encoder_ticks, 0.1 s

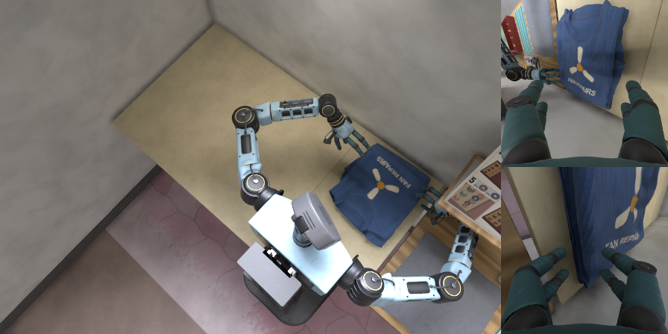R joints 63 49 -76 64 125 -66 -87, 558 -222 57, 6 71 -70, 6 70 72, 50, tips 19 -33 131, 19 33 131, -19 33 131, -19 -33 131. L joints 77 56 -74 103 115 -67 -49, 479 106 214, 0 -67 -74, 0 74 -67, 112, tips 19 66 131, 19 -66 131, -19 -66 131, -19 66 131. Torso joints 670. Base. Camera -130 -108 1700, 18 29 -94, 69 -72 -9
2761,2608,1181,2779,3466,1295,1057,50,19,-33,131,19,33,131,-19,33,131,-19,-33,131,2925,2686,1208,3216,3354,1281,1486,112,19,66,131,19,-66,131,-19,-66,131,-19,66,131,670,0,0,2048

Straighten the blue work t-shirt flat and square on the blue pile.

2757,2592,1178,2769,3458,1306,1060,50,19,-34,131,19,33,131,-19,33,131,-19,-33,131,2925,2686,1208,3216,3354,1281,1486,112,19,66,131,19,-66,131,-19,-66,131,-19,66,131,670,0,0,2048
